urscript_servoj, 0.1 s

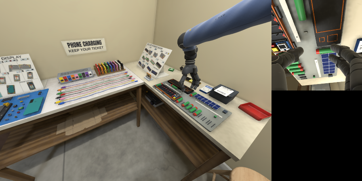R joints 128 5 -140 82 -73 48 -161, 821 -123 68, -20 -24 -95, 64 -77 6, 70, tips 0 -47 177, 15 46 179, -15 45 178. Torso joints 445. Camera 137 30 475, 74 31 -60, 38 -92 0
servoj([2.2255, 0.0930, -2.4495, 1.4398, -1.2696, 0.8330, -2.8020])
rq_move(138)
set_thumb([0.000, -0.047, 0.177])
set_index([0.015, 0.046, 0.179])
set_middle([-0.015, 0.045, 0.178])
set_torso([0.445])

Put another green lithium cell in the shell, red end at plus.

servoj([2.2435, 0.0754, -2.5398, 1.4467, -1.2574, 0.8697, -2.8556])
set_thumb([0.000, -0.048, 0.177])
